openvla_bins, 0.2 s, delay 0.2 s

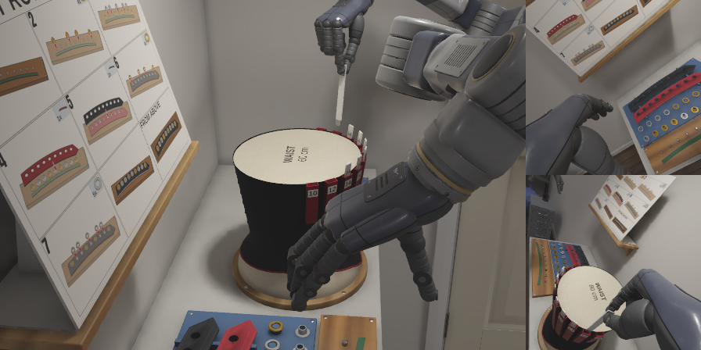R 150 -204 1142, 0 98 21, -77 14 -63, 0, tips 15 39 124, 17 52 126, 7 45 62, -10 42 56, -22 42 51. L 97 106 576, 5 89 46, 99 2 -15, 96, tips 15 12 123, 21 -106 124, 4 -106 125, -13 -107 122, -28 -104 102. Base. Camera 728, -5 -89 -46

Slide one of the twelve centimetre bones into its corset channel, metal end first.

127 143 135 128 128 128 0 128 128 128 128 128 128 128 128 128 128 128 128 128 128 128 128 128 128 128 128 128 255 128 128 128 128 128 128 128 128 128 128 128 128 128 128 128 128 128 128
